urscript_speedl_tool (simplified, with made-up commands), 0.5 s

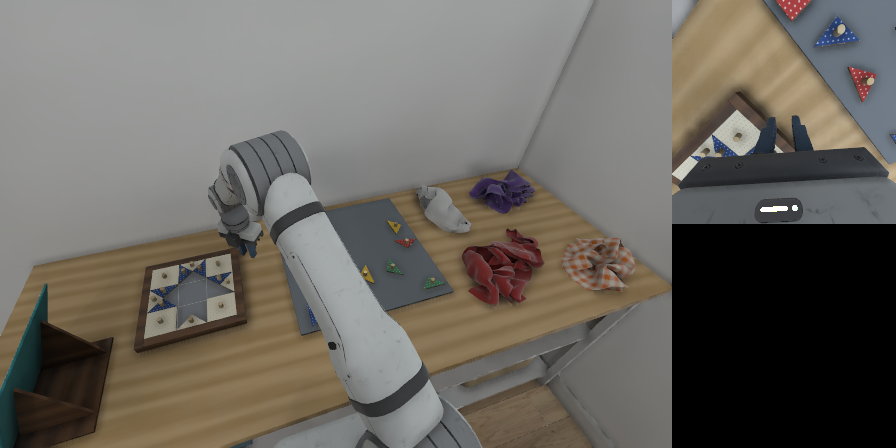R -256 699 625, 3 100 8, 94 0 -34, 22. Base. Camera 1577, 0 68 73, 100 0 0

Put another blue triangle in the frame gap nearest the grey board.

speedl(in_tool([0.173, 0.135, 0.037, 0.01, -0.09, -0.29]), a=5)
rq_move(205)
set_base([0.000, 0.000, 0.000])
